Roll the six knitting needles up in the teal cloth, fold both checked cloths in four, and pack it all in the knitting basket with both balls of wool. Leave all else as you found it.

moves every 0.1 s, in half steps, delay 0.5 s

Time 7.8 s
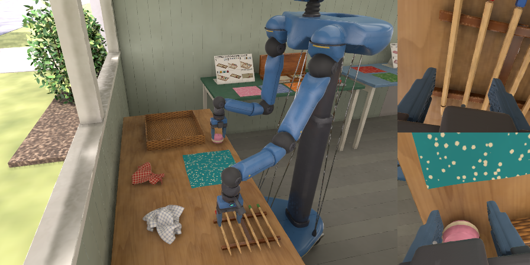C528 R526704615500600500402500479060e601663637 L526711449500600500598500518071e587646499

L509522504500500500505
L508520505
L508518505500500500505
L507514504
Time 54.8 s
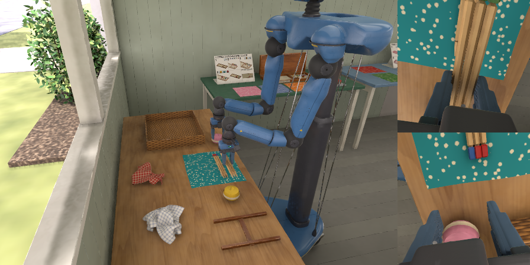C528 R526704615500600500402500479060e601663637 L533702544500600500598500519031e611662535

L488532556
L490532548
L492530535
L494528525
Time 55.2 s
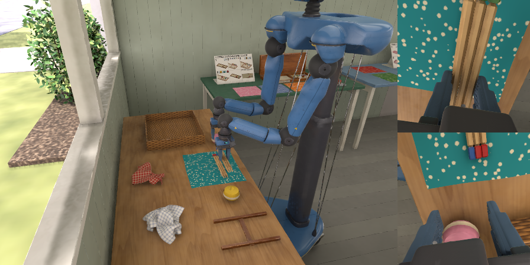C528 R526704615500600500402500479060e601663637 L529705558500600500598500519031e606660538

L499526513
L500522504
L499522502
L499522502
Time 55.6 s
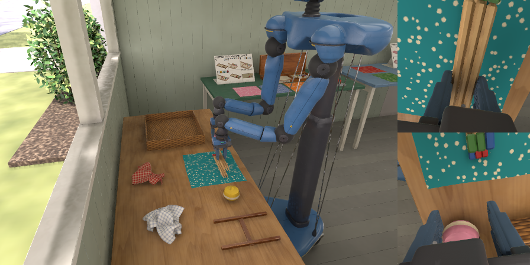C528 R526704615500600500402500479060e601663637 L527712569500600500598500519031e602659542

L499520502
L501518503
L501514503
L500508500
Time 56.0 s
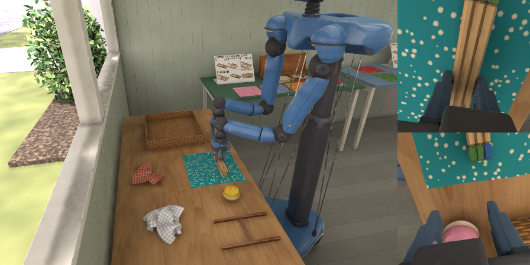C528 R526704615500600500402500479060e601663637 L526718572500600500598500519031e601658544

hold
L500500500
hold
hold
